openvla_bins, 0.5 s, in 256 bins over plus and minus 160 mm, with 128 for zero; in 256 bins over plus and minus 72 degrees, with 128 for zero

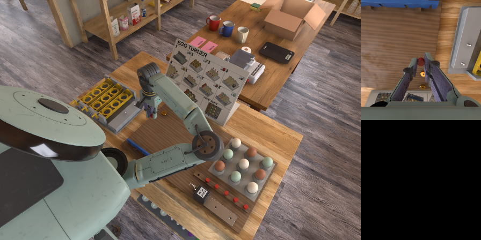R -130 -28 1092, -4 61 79, -81 -48 33, 16. Base. Camera 985, 4 -60 -80

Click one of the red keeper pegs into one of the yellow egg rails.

67 70 169 128 128 127 0 128 128 128
